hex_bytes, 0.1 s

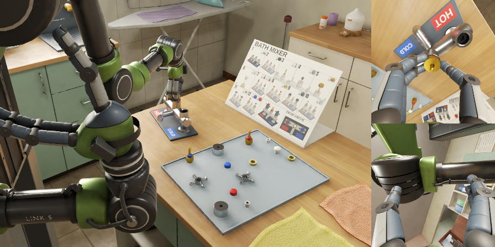R -192 202 423, -72 -69 -5, -69 72 -6, 126, tips 0 -75 146, 12 74 147, -12 74 147. L -36 687 1302, 0 100 0, 29 0 96, 22, tips 0 20 145, 12 -19 146, -12 -19 146. Base. Camera 1666, 0 53 85, 100 0 0

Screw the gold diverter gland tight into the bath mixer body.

8008008008008008000008008008008008008008008008008058008018028037C8F1180084D8268007C081A8007C6813800800800
